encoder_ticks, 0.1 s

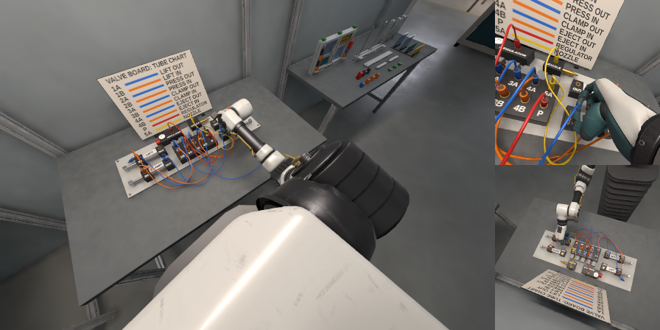R joints 13 23 89 22 -61 24, 529 -360 65, 11 24 -96, 94 -33 2, 3, tips 18 34 106, 19 58 108, 7 45 63, -10 42 56, -22 42 51. Torso joints 429. Base. Head -45 60. Camera 34 -48 695, 35 -35 -87, -71 -71 0
2195,2307,3062,2303,1349,2323,3,18,34,106,19,58,108,7,45,63,-10,42,56,-22,42,51,429,0,0,2048,1537,2730

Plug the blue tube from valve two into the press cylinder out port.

2192,2299,3036,2301,1363,2314,0,20,56,93,23,36,94,7,45,63,-11,42,56,-22,42,51,429,0,0,2048,1537,2730
